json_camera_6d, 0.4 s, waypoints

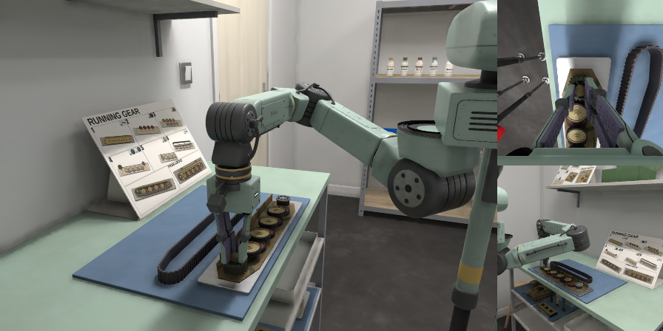R -25 162 686, 1 96 29, -93 -9 35, 16. Base. Camera 417, -1 -96 -29
{"arm": {"position": [-0.025, 0.162, 0.686], "rotation": [-0.359, 0.277, -0.891, -0.933, -0.093, 0.347], "gripper": 0.016}, "base": [0.000, 0.000, 0.000]}

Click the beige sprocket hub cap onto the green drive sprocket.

{"arm": {"position": [-0.025, 0.162, 0.687], "rotation": [-0.352, 0.282, -0.892, -0.936, -0.093, 0.340], "gripper": 0.031}, "base": [-0.001, 0.000, 0.000]}
